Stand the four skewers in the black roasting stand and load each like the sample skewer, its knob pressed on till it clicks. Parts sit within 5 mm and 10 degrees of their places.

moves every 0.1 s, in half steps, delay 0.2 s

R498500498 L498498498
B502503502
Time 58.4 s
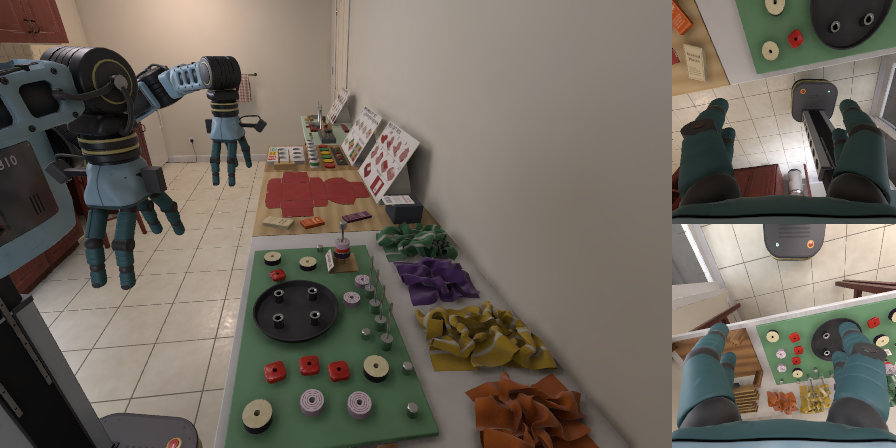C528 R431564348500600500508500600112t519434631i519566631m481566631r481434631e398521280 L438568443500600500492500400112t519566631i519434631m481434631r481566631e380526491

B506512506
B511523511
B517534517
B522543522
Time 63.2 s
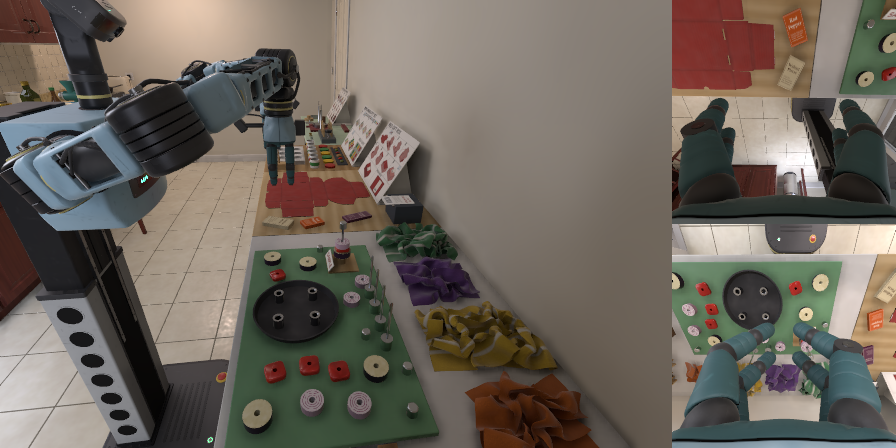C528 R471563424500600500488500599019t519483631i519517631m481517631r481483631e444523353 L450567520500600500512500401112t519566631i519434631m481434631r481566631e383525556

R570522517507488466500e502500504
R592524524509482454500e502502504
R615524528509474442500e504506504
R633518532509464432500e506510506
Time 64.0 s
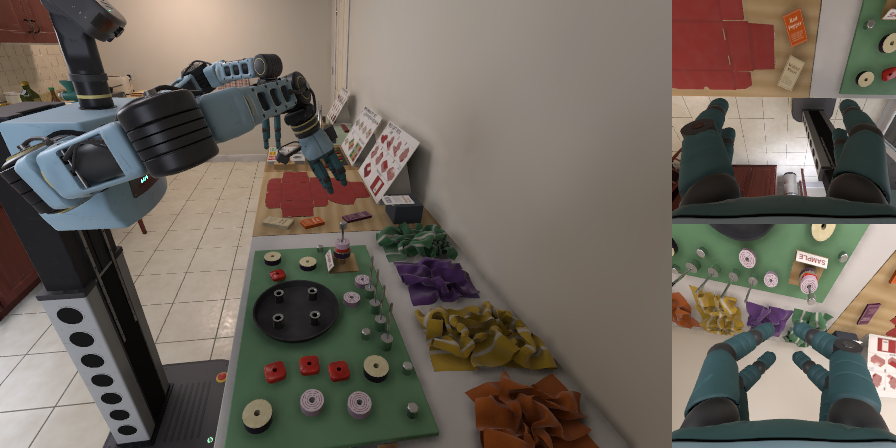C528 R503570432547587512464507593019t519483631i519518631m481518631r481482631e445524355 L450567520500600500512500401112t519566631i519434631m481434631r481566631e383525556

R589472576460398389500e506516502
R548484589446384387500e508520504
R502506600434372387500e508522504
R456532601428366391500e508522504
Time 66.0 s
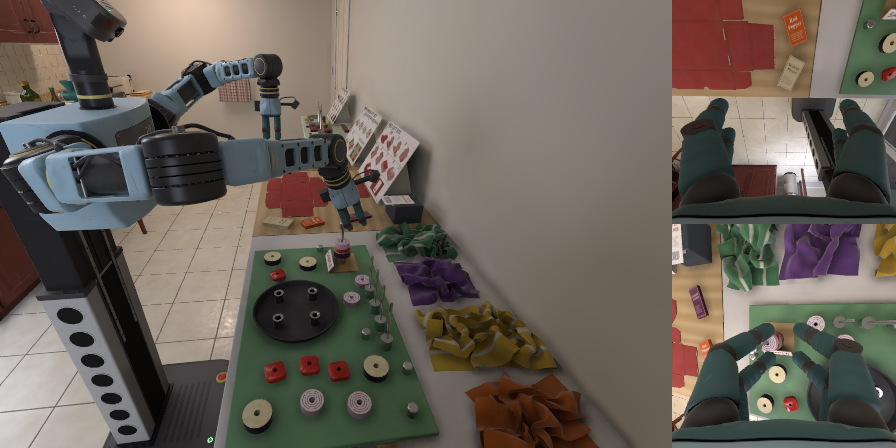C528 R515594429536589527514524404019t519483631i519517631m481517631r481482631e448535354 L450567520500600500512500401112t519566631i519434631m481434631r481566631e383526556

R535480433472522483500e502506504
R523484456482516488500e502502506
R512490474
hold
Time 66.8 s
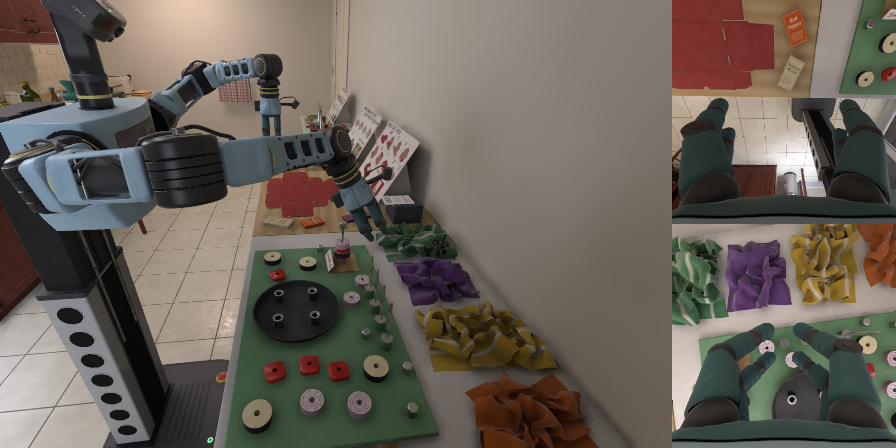C528 R525591413550587499499500400019t519483631i519517631m481517631r481482631e448536354 L450567520500600500512500401112t519566631i519434631m481434631r481566631e383526556

R498480498
R502490498500500498500
R506512498
R510548498
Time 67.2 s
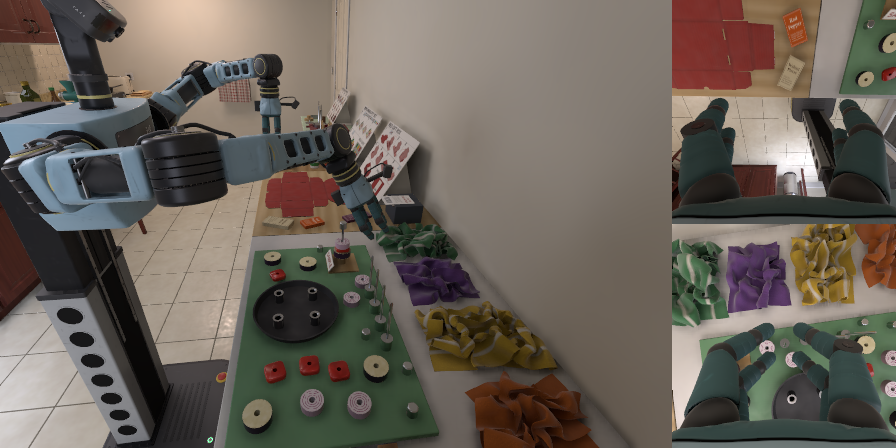C528 R525589413550587499498500400019t519483631i519517631m481517631r481482631e448535354 L450567520500600500512500401112t519566631i519434631m481434631r481566631e383526556

R512576498
R510598496
R508604496
R502592498
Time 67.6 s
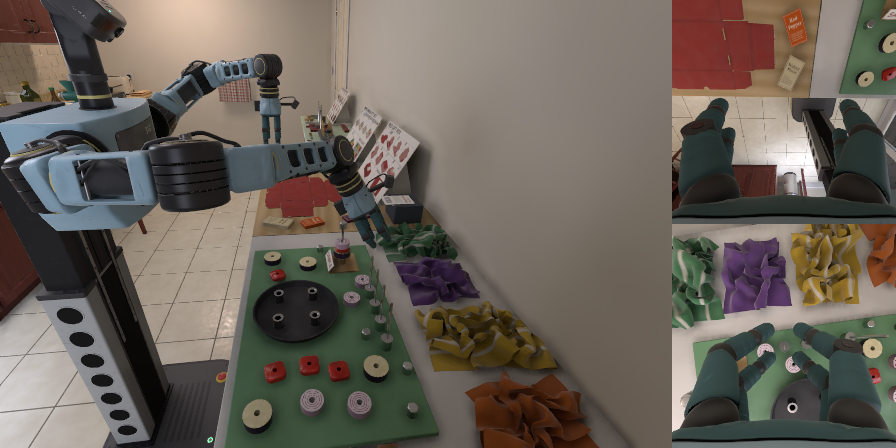C528 R527598413550586499498500400019t519483631i519517631m481517631r481482631e449538356 L450567520500600500512500401112t519566631i519434631m481434631r481566631e383526556

R498570498
R496540498
hold
R498506498
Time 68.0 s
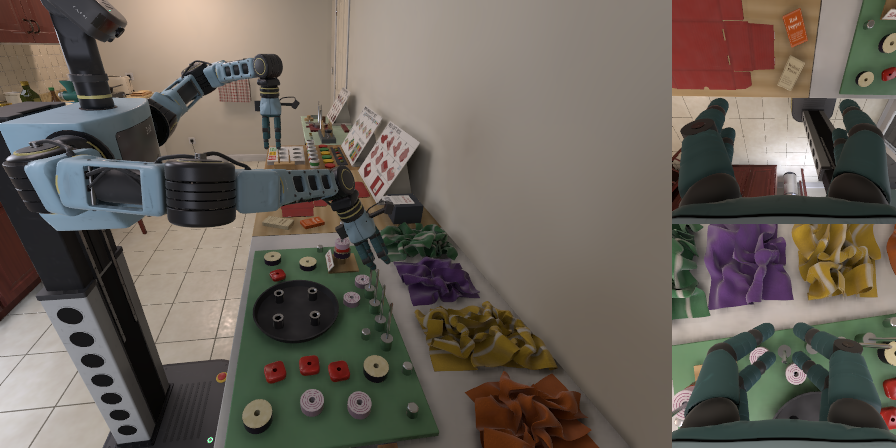C528 R528612413550586499498500400019t519483631i519517631m481517631r481482631e450545358 L450567520500600500512500401112t519566631i519434631m481434631r481566631e383526556

hold
hold
hold
Rt500505500i500494500m500494500r500506500
R498498498500498502500
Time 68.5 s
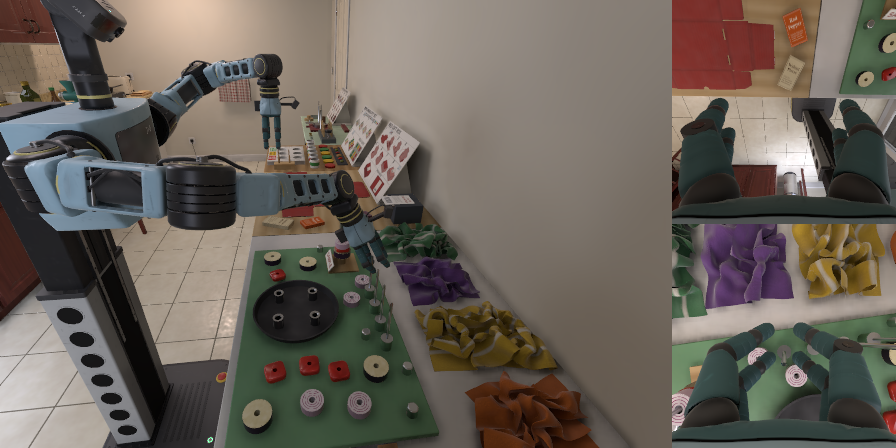C528 R528614413550586499498500400019t519483631i519517631m481517631r481482631e451546358 L450567520500600500512500401112t519566631i519434631m481434631r481566631e383526556

Rt500505500i500494500m500494500r500506500
Rt500505500i500494500m500494500r500506500
Rt500505500i500494500m500494500r500506500
Rt500505500i500494500m500494500r500506500
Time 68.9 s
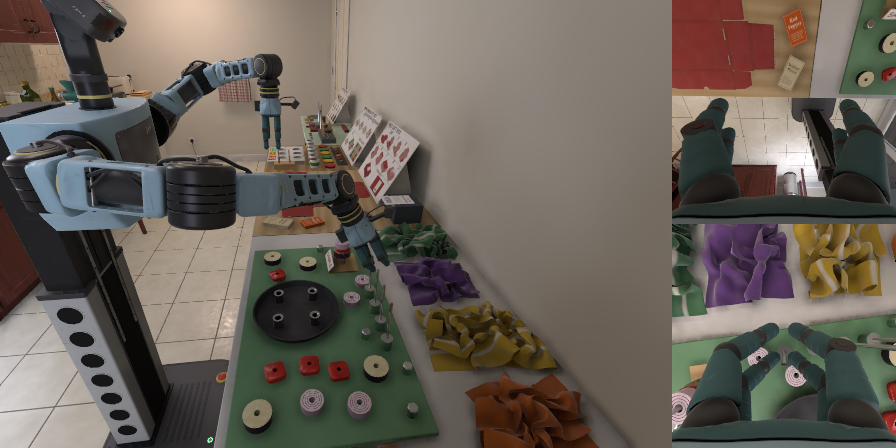C528 R528614413550587499499500400008t519488631i519512631m481512631r481488631e451546358 L450567520500600500512500401112t519566631i519434631m481434631r481566631e383526556

Rt500505500i500495500m500499500r500501500
Rt500502499i500496498m500494497r500507497
R498500498t500505497i500491495m500488494r500512494
Rt500501498i500496497m500493497r500507497
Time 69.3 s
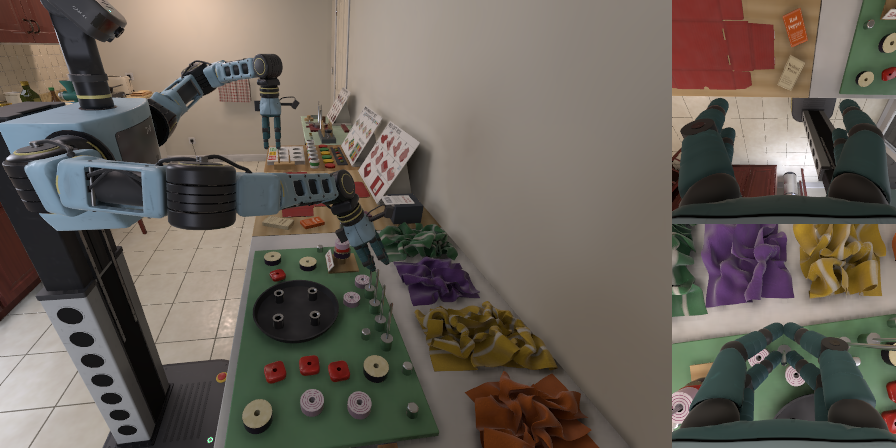C528 R528614413550587500499500400000t519493632i519507632m481510632r481490632e451546358 L450567520500600500512500401112t519566631i519434631m481434631r481566631e383526556

R498492498r500506497
R496480498500502498500
R496464498
R498450498
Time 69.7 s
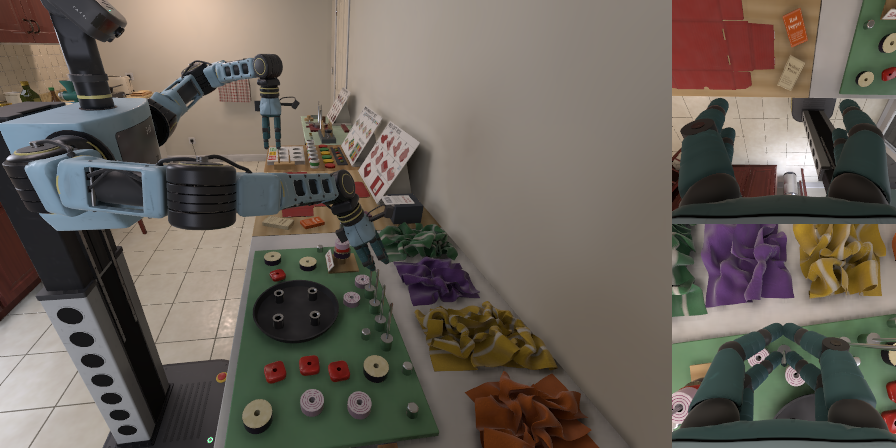C528 R528613413550587499499500400000t519492630i519506630m481509632r481491632e451546358 L450567520500600500512500401112t519566631i519434631m481434631r481566631e383526556

R494450498
R490460498
R478474496500502500500
R466480495
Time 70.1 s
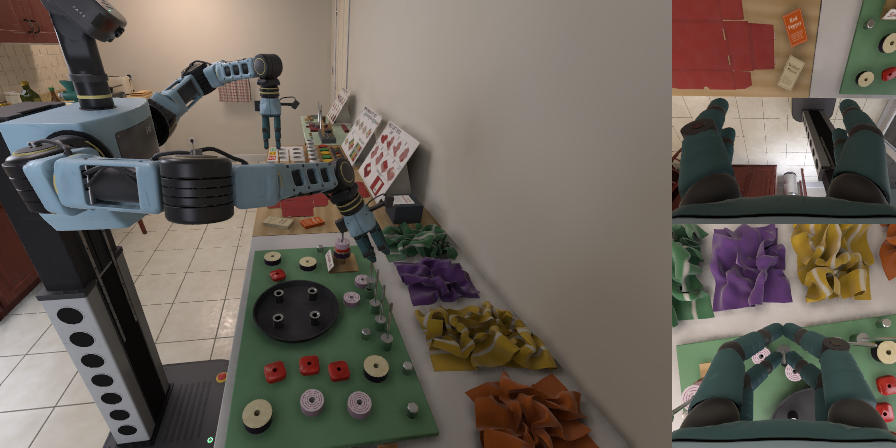C528 R527606413550586499499500400000t519492630i519506630m481509632r481491632e450543357 L450567520500600500512500401112t519566631i519434631m481434631r481566631e383526556

R448484493500504500500
R432486491500504500500
R414488488500506500500
R398490486500508502500e479482456
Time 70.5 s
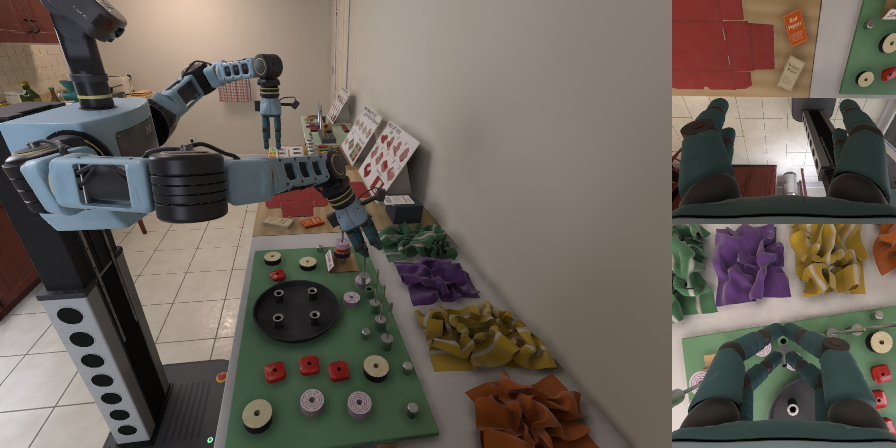C528 R521603412551586498497500400000t519492630i519506630m481509632r481491632e449541353 L450567520500600500512500401112t519566631i519434631m481434631r481566631e383526556

R384492484500508502500e475480452
R370494484500508502500e475484456
R366498482500508502500e475488458
R368500482500510502500
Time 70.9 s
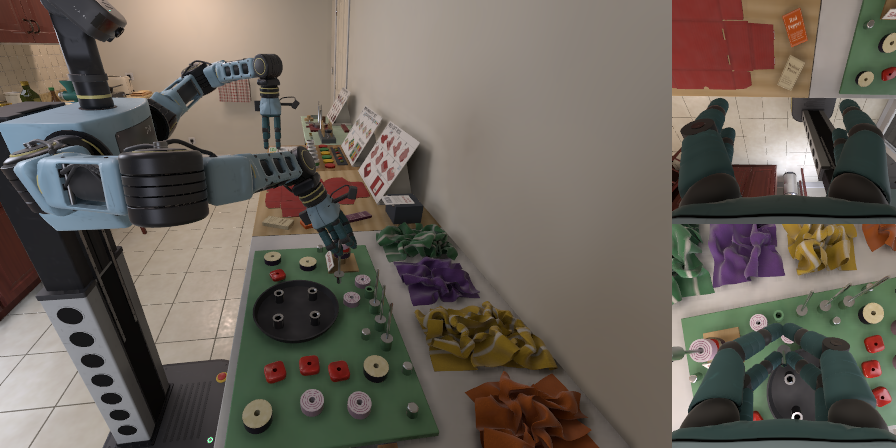C528 R504601410551586497493500400000t519492630i519506630m481509632r481491631e445538345 L450567520500600500512500401112t519566631i519434631m481434631r481566631e383526556

R380502484
R394504486500508502500
R410506490
R426508489498506502500
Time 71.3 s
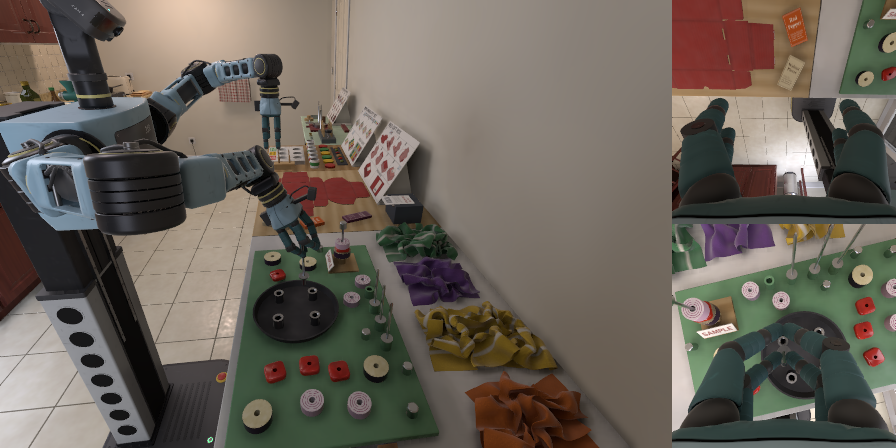C528 R483601408551586495489501401000t519492630i519506630m481509632r481491631e441537338 L450567520500600500512500401112t519566631i519434631m481434631r481566631e383525556

R444512493
R460516495
R476516496500502502500
hold
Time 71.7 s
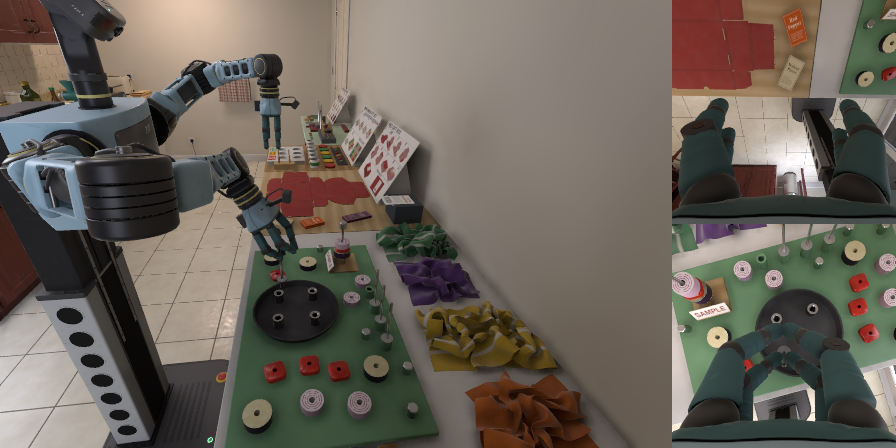C528 R472603407551586493486500401000t519492630i519506630m481509632r481491631e440537336 L450567520500600500512500401112t519566631i519434631m481434631r481566631e383525556

R494504498
R496500498
hold
hold
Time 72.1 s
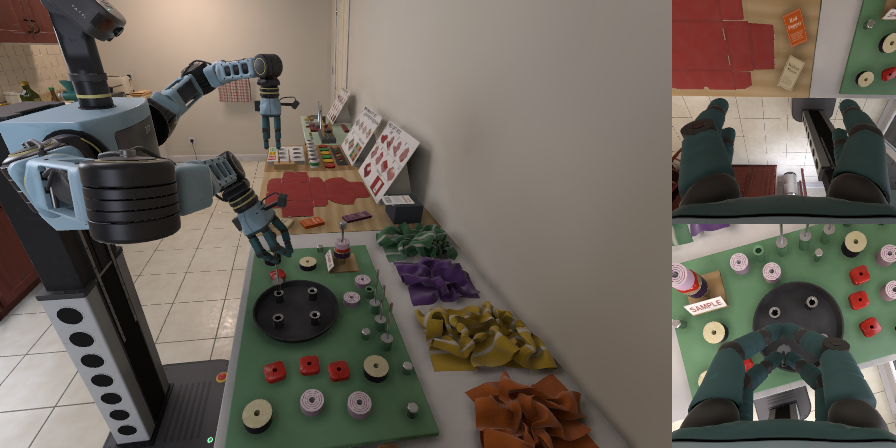C528 R470604407550586493485500401000t519492630i519506630m481509632r481491631e440538336 L450567520500600500512500401112t519566631i519434631m481434631r481566631e383525556

hold
hold
hold
hold
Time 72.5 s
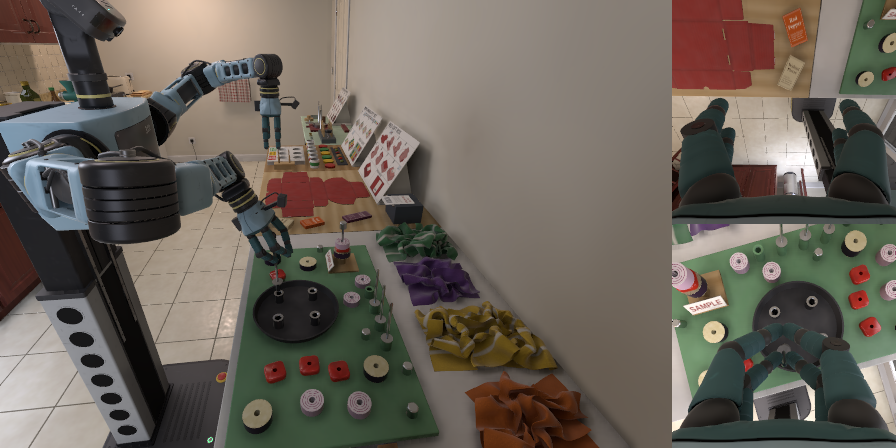C528 R470604407550586493485500401000t519492630i519506630m481509632r481491631e440538336 L450567520500600500512500401112t519566631i519434631m481434631r481566631e383525556

hold
R500500496
R502500494
R502504494
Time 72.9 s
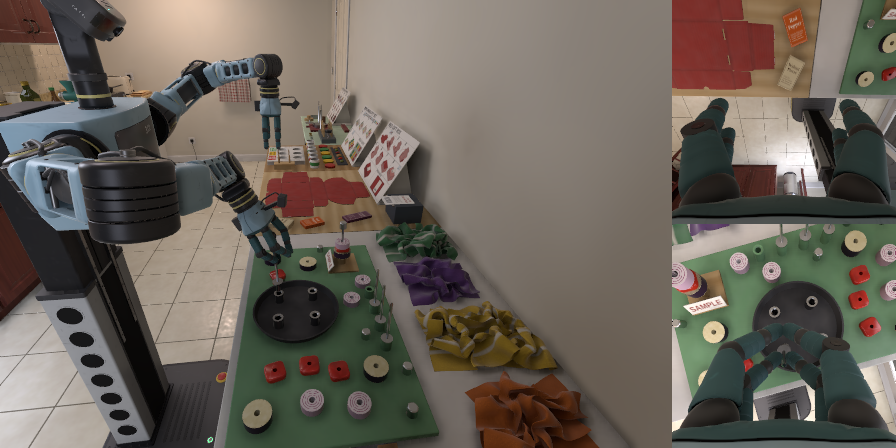C528 R470604407550586493485500401000t519492630i519506630m481509632r481491631e440538336 L450567520500600500512500401112t519566631i519434631m481434631r481566631e383525556

R500508496
R498514498
R498520498
R498524498
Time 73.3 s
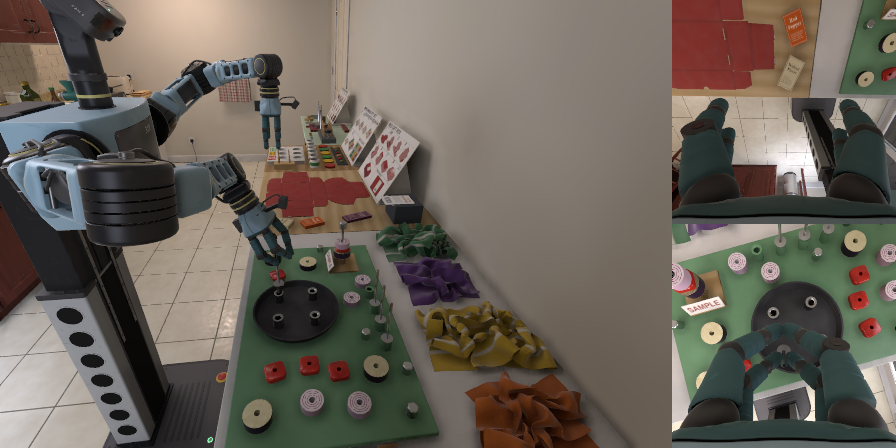C528 R470605406550586493485500401000t519492630i519506630m481509632r481491631e440539336 L450567520500600500512500401112t519566631i519434631m481434631r481566631e383525556

R498528498
R498526498e504504504
R496522498
hold
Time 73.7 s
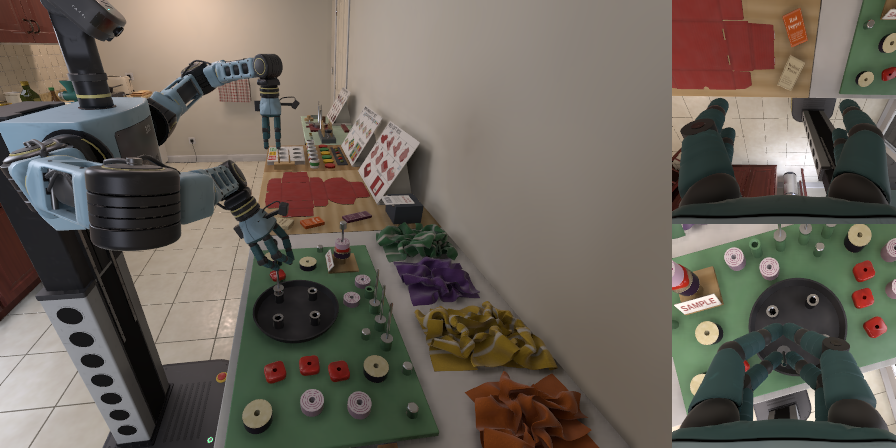C528 R470610406550586493485500401000t519492630i519506630m481509632r481491631e440540336 L450567520500600500512500401112t519566631i519434631m481434631r481566631e383525556

R498504500
hold
R498500500
hold
hold
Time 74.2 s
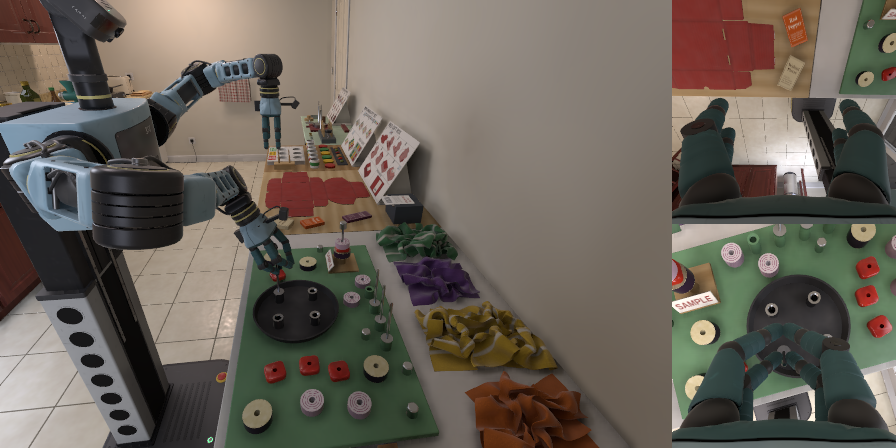C528 R470612406550586493485500401000t519492630i519506630m481509632r481491631e441541337 L450567520500600500512500401112t519566631i519434631m481434631r481566631e383526556

R498500498500500502500t500501500i500498499m500495498r500505498
Rt500497500i500504500m500500499r500500499
Rt500492500i500509500m500506499r500494499
Rt500491501i500511501m500508500r500493500
Ri500508501m500507500r500493500
Rr500496500
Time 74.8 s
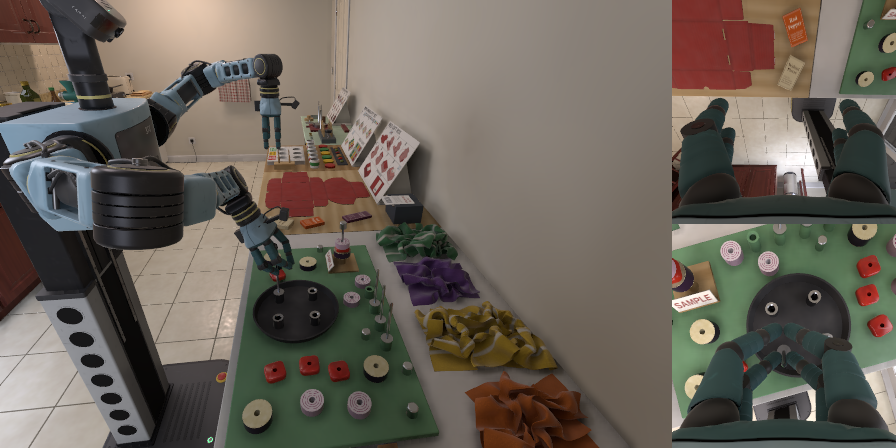C528 R470612406549587493485500401004t519489630i519509630m481510631r481489631e441541337 L450567520500600500512500401112t519566631i519434631m481434631r481566631e383526556

Rt500499500
R498496498
R498482498
R500466498500498500500
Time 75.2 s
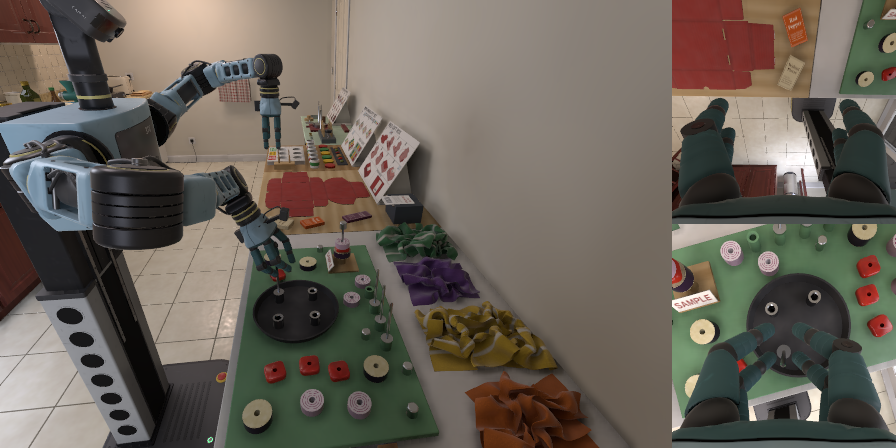C528 R470612406549587493485500401017t519483631i519516631m481517631r481483631e441541337 L450567520500600500512500401112t519566631i519434631m481434631r481566631e383526556

R512460496
R528464489500496500500
R558472481500492500500
R585478470500490500500
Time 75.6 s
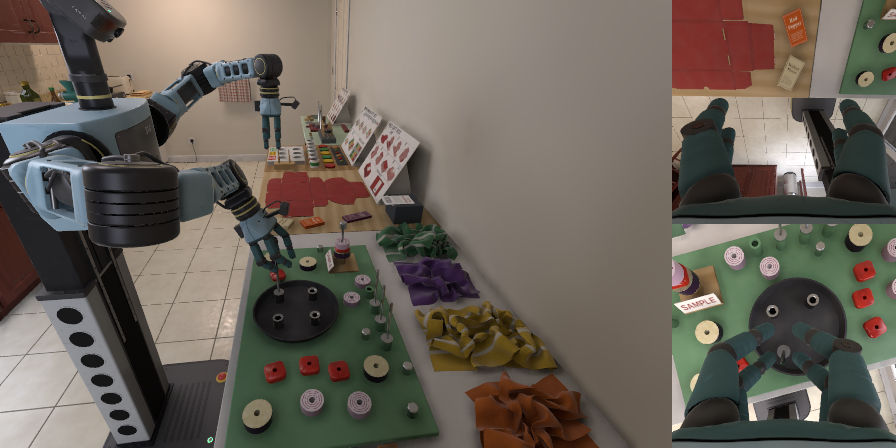C528 R471608406549587493486500401018t519483631i519517631m481517631r481483631e440539336 L450567520500600500512500401112t519566631i519434631m481434631r481566631e383526556

R605484462500488500500
R615486460500486498500
R621490458500486498500e494498492
R623492458500486498500
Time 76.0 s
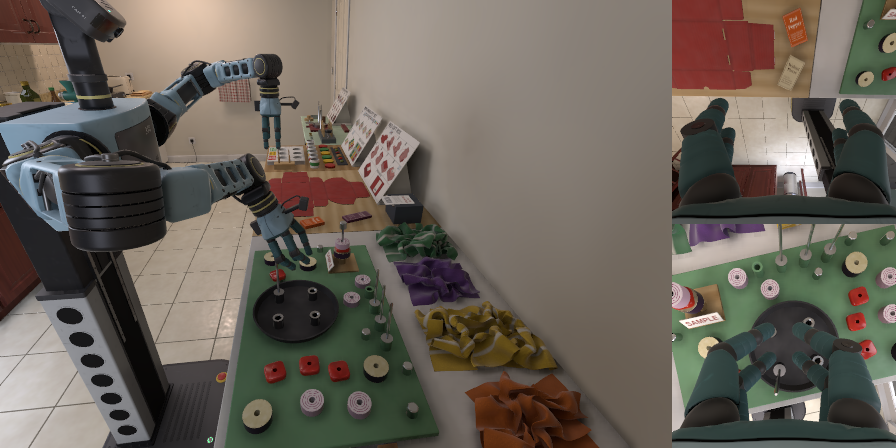C528 R483604402549587495491500400018t519483631i519517631m481517631r481483631e437538332 L450567520500600500512500401112t519566631i519434631m481434631r481566631e383526556

R623494458500486498500
R621498458500486498500
R621502458502486498500
R619504458502486496500
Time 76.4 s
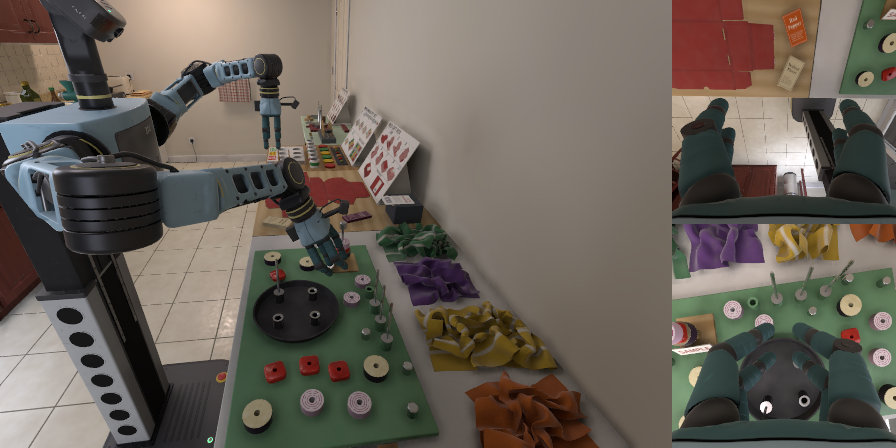C528 R504603395548587499499500400018t519483631i519517631m481517631r481483631e437539332 L450567520500600500512500401112t519566631i519434631m481434631r481566631e383526556

R605506464500486496500
R583512470500488496500
R552526481500490498500
R526540490
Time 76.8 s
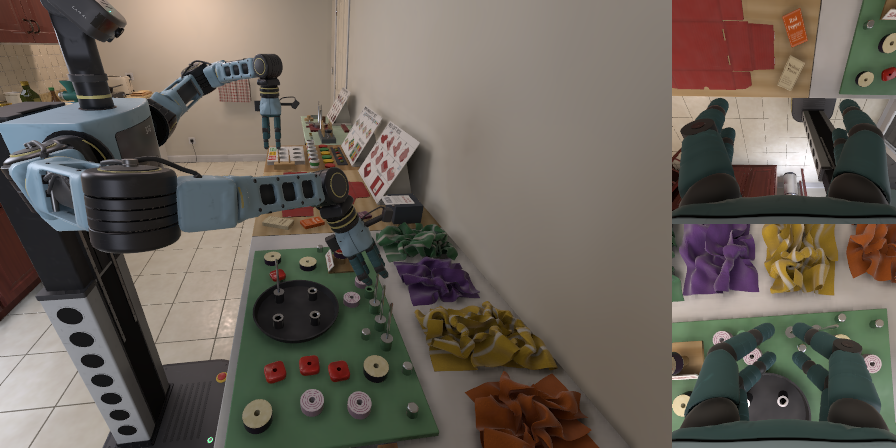C528 R524604388548587504507500400018t519483631i519517631m481517631r481483631e440541337 L450567520500600500512500401112t519566631i519434631m481434631r481566631e383526556

R508552496
R500552500e506518510
R498536500e504508508
hold
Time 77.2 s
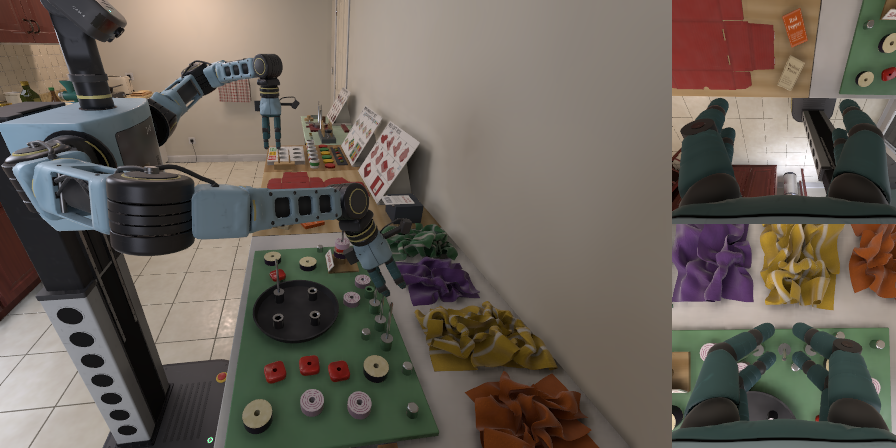C528 R531609386548587506512500401018t519483631i519517631m481517631r481483631e443544340 L450567520500600500512500401112t519566631i519434631m481434631r481566631e383526556

R496506500500500498500
hold
hold
hold
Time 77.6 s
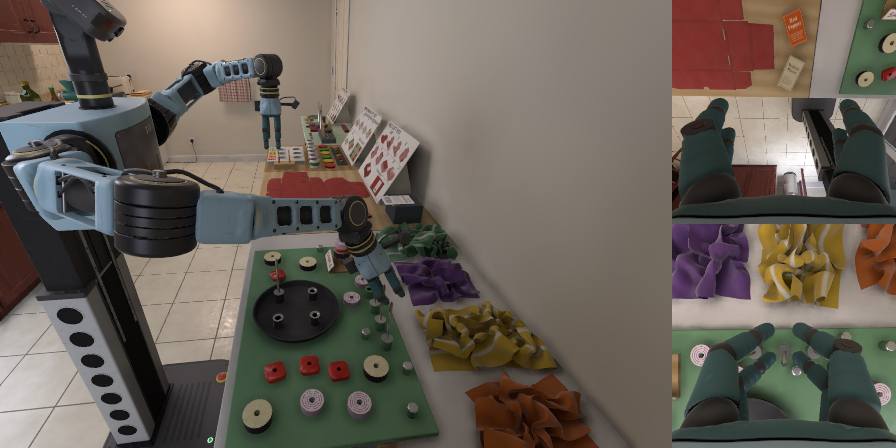C528 R531614386549587506512500401018t519483631i519517631m481517631r481483631e443545340 L450567520500600500512500401112t519566631i519434631m481434631r481566631e383525556

R498498498t500505500i500495500m500494500r500505500
R498496498
Rt500505500i500495500m500494500r500505500
Rt500505500i500495500m500494500r500505500
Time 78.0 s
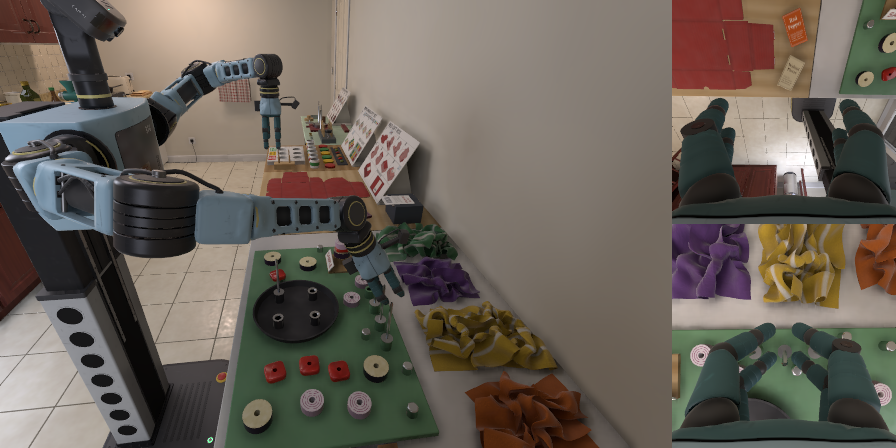C528 R531614386549587506512500401013t519485631i519515631m481515631r481485631e443545340 L450567520500600500512500401112t519566631i519434631m481434631r481566631e383525556

Rt500505500i500495500m500494500r500505500
Rt500505500i500495500m500494500r500505500
Rt500505500i500494500m500499500r500500499
Rt500502499i500496498m500494497r500505498
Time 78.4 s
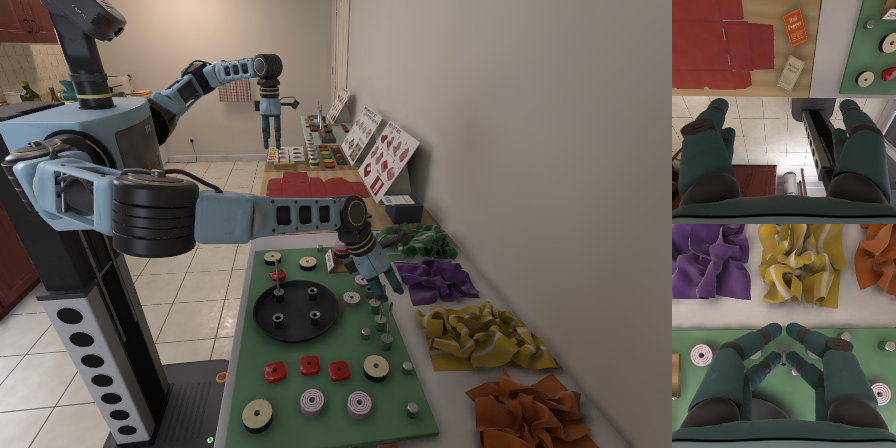C528 R531614386549587506512500401001t519491631i519509631m481509632r481489631e443545340 L450567520500600500512500401112t519566631i519434631m481434631r481566631e383525556

Rt500505497i500492496m500489495r500510496
Rt500501498i500497497m500494497r500506498
R498492498
R496480498
R498464500500500498500i500497499
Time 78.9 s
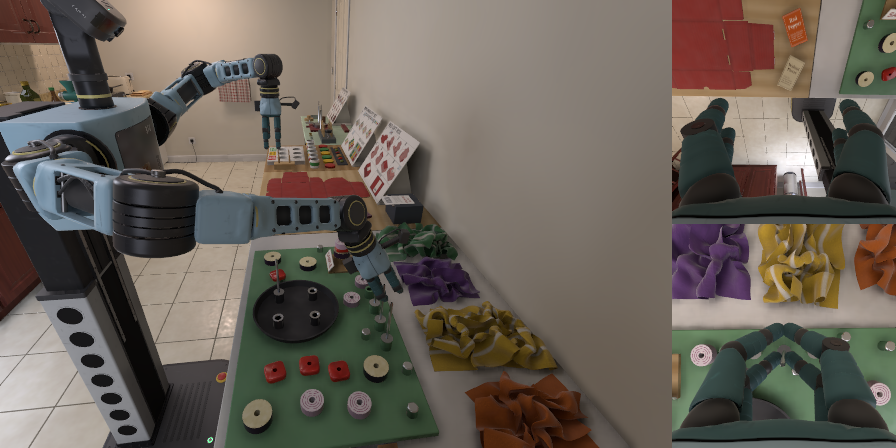C528 R531614386549587506512500401000t519494630i519506631m481508631r481490631e443545340 L450567520500600500512500401112t519566631i519434631m481434631r481566631e383525556

R498450500
R494448500
R488460498500498500500
R478474500500494500500
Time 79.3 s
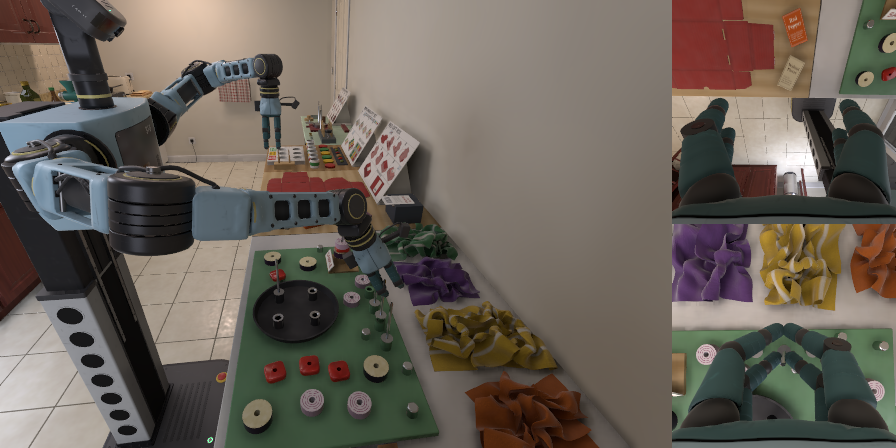C528 R531609386550586506512500401000t519493630i519506630m481508631r481490631e442544339 L450567520500600500512500401112t519566631i519434631m481434631r481566631e383525556

R466482499500490500500
R448484501500484500500
R430486501500478500500
R412486502500472500500
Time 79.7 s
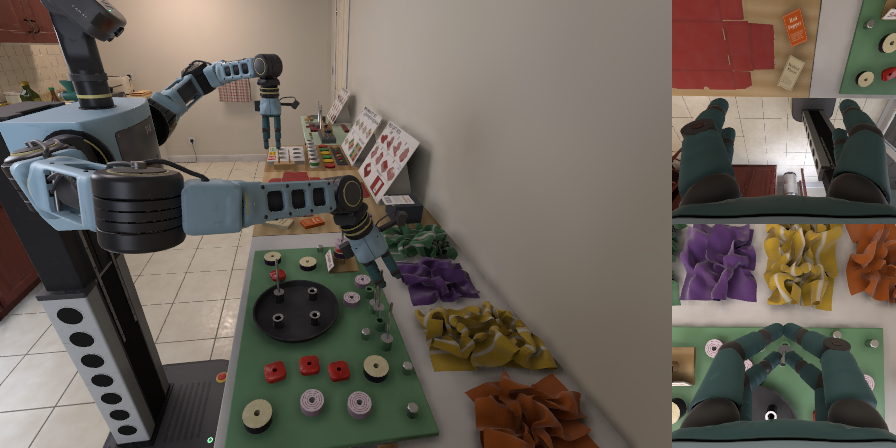C528 R528604386550586507514500401000t519493630i519506630m481508631r481490631e440542336 L450567520500600500512500401112t519566631i519434631m481434631r481566631e383525556

R394490500500466502500
R380492500500462502500
R368494502500458502500
R362496503500456502500
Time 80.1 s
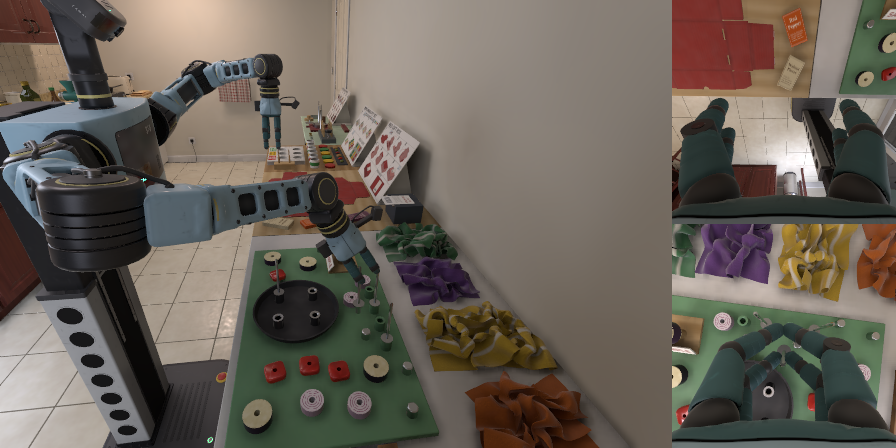C528 R515602387549586514528499404000t519493630i519506630m481508631r481490631e433541327 L450567520500600500512500401112t519566631i519434631m481434631r481566631e383525556

R364498503500458502500
R376502502500460502500
R390504502500464502500
R406508502500470502500
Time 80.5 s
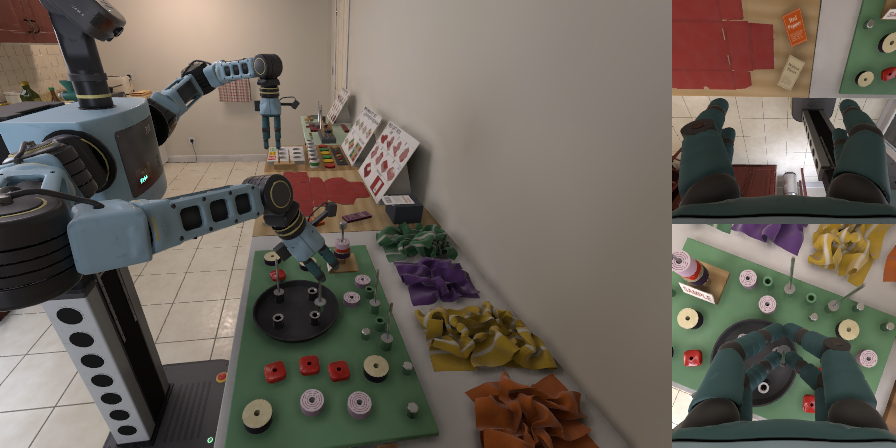C528 R493601387544586525550499414000t519493630i519506630m481508631r481490631e419544316 L450567520500600500512500401112t519566631i519434631m481434631r481566631e383525556

R422508501500476504500
R442512501500482504500
R460516501500486502500
R474516500
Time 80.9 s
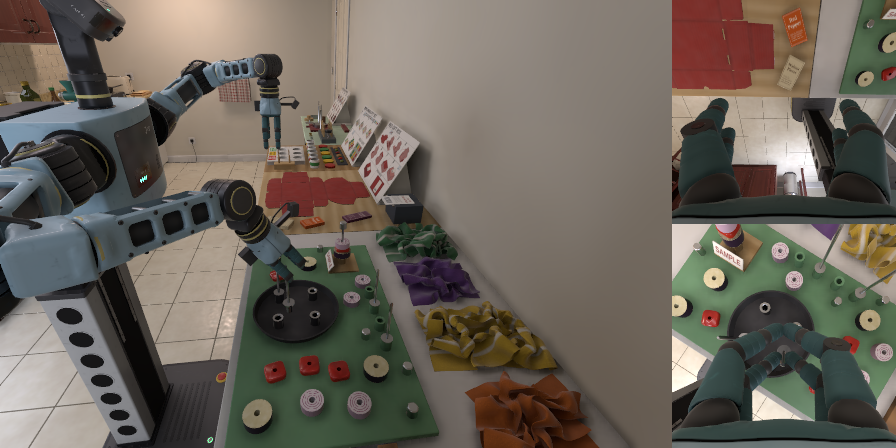C528 R476602388539586532565499424000t519493630i519506630m481508631r481490631e407547311 L450567520500600500512500401112t519566631i519434631m481434631r481566631e384525556

hold
hold
hold
hold
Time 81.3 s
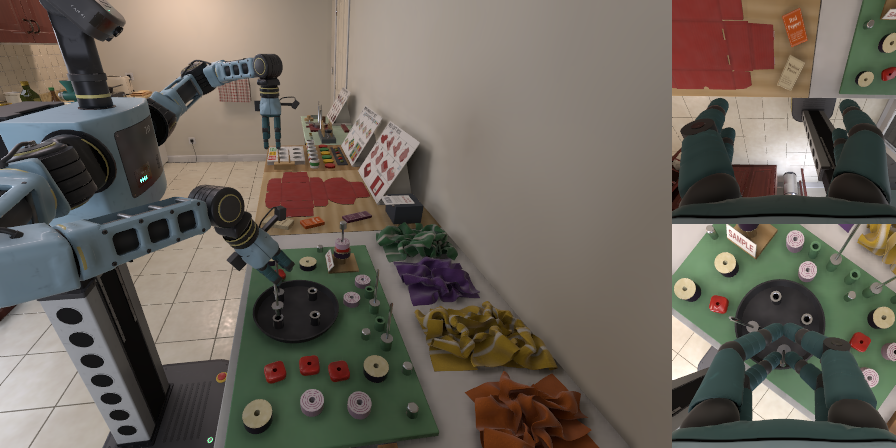C528 R471604388537586535569500428000t519493630i519506630m481508631r481490631e404548310 L450567520500600500512500401112t519566631i519434631m481434631r481566631e384525556

hold
hold
hold
hold
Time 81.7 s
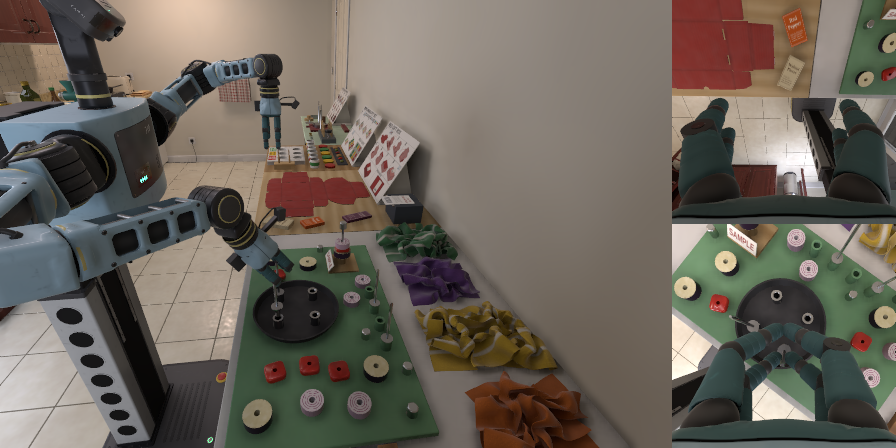C528 R471604388536586535569500428000t519493630i519506630m481508631r481490631e404548310 L450567520500600500512500401112t519566631i519434631m481434631r481566631e384525556

hold
R498504500
R498510500
R498516500500500502500
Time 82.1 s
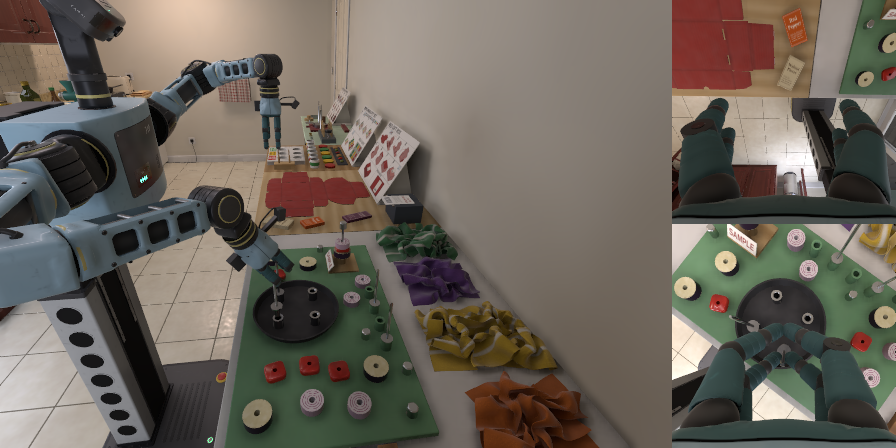C528 R471604388536586535569500428000t519493630i519506630m481508631r481490631e404548310 L450567520500600500512500401112t519566631i519434631m481434631r481566631e383525556

R498520500
R498524500
R498526500
R498526500
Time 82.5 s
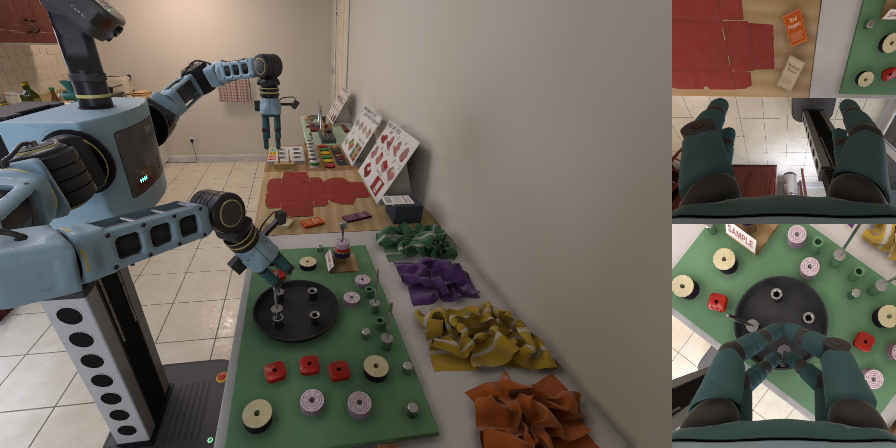C528 R471607388536587535569500428000t519493630i519506630m481508631r481490631e404548310 L450567520500600500512500401112t519566631i519434631m481434631r481566631e383525556

R498522500
hold
R498506500
hold
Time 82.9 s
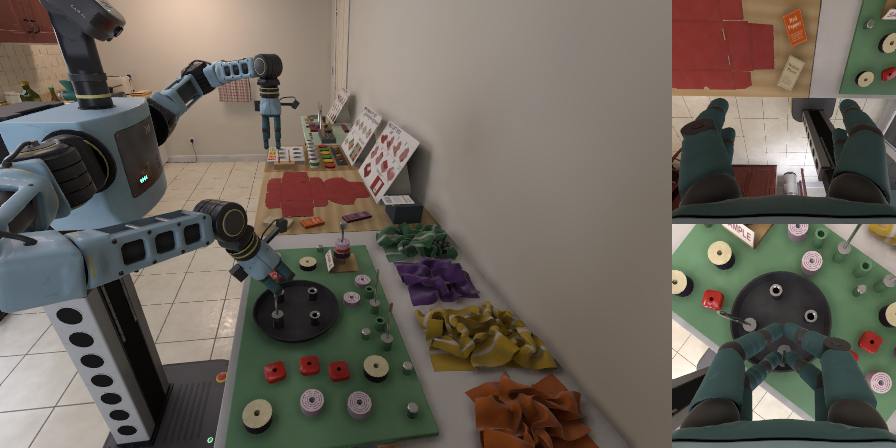C528 R471611388535587535570500428000t519493630i519506630m481508631r481490631e405549310 L450567520500600500512500401112t519566631i519434631m481434631r481566631e383525556

hold
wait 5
R498498500500500498500t500501500i500499499m500496498r500504498
Rt500496500i500503500m500501499r500500499
Rt500492501i500509501m500507500r500495500
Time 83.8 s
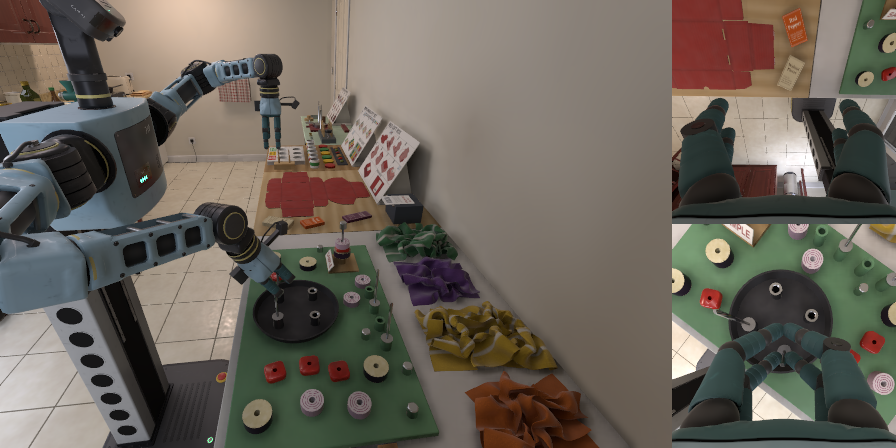C528 R471612388536587535569500428000t519493630i519506630m481508631r481490631e405549310 L450567520500600500512500401112t519566631i519434631m481434631r481566631e383525556

R496498500t500491501i500510501m500508500r500493500
Rm500507500
hold
hold
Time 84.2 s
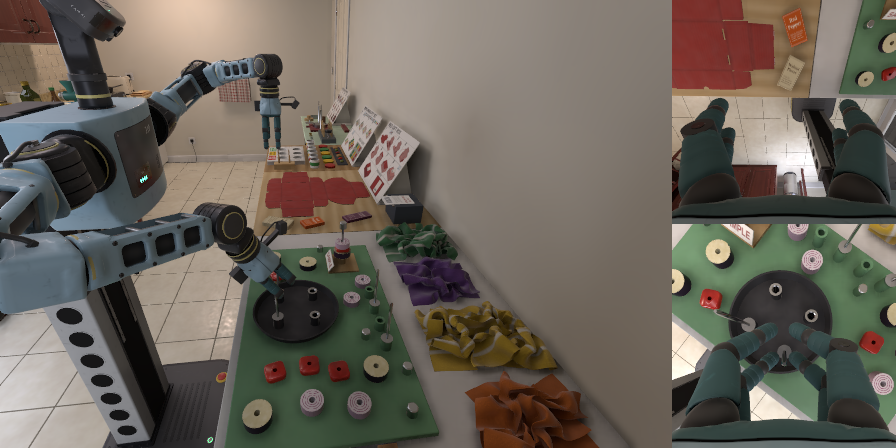C528 R471612388536587535569500428014t519485631i519514631m481514631r481485631e405549310 L450567520500600500512500401112t519566631i519434631m481434631r481566631e383525556

R498496500
R498478500
R498456500
R498432500
